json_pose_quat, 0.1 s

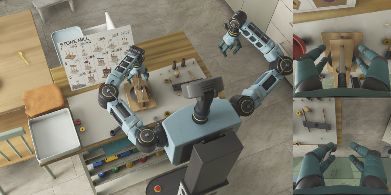R 403 -361 299, 0 0 -100, 0 -100 0, 36, tips 19 -26 131, 19 26 131, -19 26 131, -19 -26 131. L 545 98 108, 0 -1 -100, -14 -99 1, 77, tips 19 47 131, 19 -46 131, -19 -46 131, -19 46 131. Base. Camera -531 489 1649, 51 -21 -83, -38 -93 1
{"right": {"position": [0.403, -0.361, 0.299], "rotation": [0.002, -1.000, 0.002, 0.000], "gripper": 0.036, "thumb": [0.019, -0.026, 0.131], "index": [0.019, 0.026, 0.131], "middle": [-0.019, 0.026, 0.131], "ring": [-0.019, -0.026, 0.131]}, "left": {"position": [0.545, 0.098, 0.108], "rotation": [0.003, 0.998, -0.068, 0.000], "gripper": 0.077, "thumb": [0.019, 0.047, 0.131], "index": [0.019, -0.046, 0.131], "middle": [-0.019, -0.046, 0.131], "ring": [-0.019, 0.046, 0.131]}, "base": [0.000, 0.000, 0.000]}

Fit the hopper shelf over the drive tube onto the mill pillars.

{"right": {"position": [0.413, -0.355, 0.288], "rotation": [0.004, -0.999, 0.049, 0.014]}, "left": {"position": [0.548, 0.097, 0.117], "gripper": 0.076, "thumb": [0.019, 0.046, 0.131]}}
